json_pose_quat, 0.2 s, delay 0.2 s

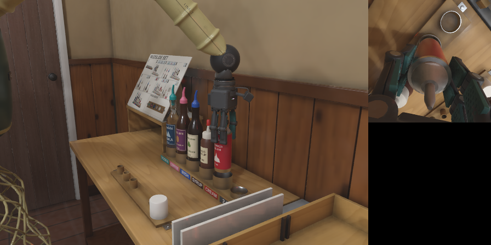R 816 -492 197, 0 -1 -100, -82 -57 0, 51. Camera 364 -1266 481, 37 89 -26, 92 -39 -1
{"arm": {"position": [0.816, -0.492, 0.197], "rotation": [0.002, 0.885, -0.466, 0.002], "gripper": 0.051}}

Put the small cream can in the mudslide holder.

{"arm": {"position": [0.817, -0.491, 0.153], "gripper": 0.042}}
